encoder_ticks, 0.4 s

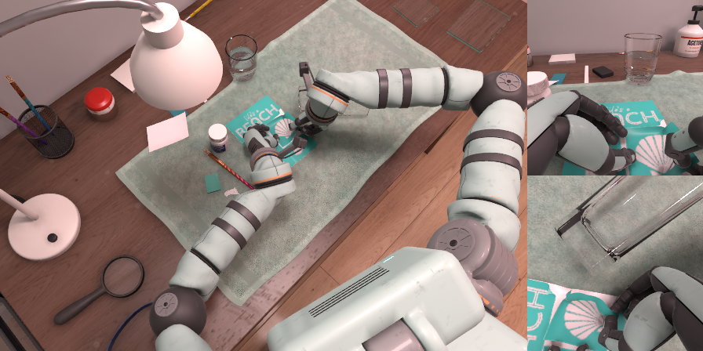R joints 62 86 -48 114 -124 91 -35, 533 -316 782, 48 50 -73, -39 -62 -68, 0, tips 15 32 91, 16 42 92, 6 36 62. L joints 91 0 -70 67 36 -67 143, 569 -273 779, 13 -70 -71, -98 -18 0, 15, tips 13 -26 105, 18 -53 106, 4 -53 105. Torso joints 112. Camera 236 84 1658, 28 -29 -92, -71 -71 0
2757,3028,1500,3345,633,3086,1647,0,15,32,91,16,42,92,6,36,62,3082,2053,1247,2809,2460,1286,3676,15,13,-26,105,18,-53,106,4,-53,105,112

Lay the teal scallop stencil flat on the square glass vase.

2768,3026,1500,3344,634,3098,1645,0,15,39,88,18,34,87,6,36,57,3080,2048,1244,2795,2461,1298,3672,20,13,-26,105,18,-53,106,1,-63,110,111
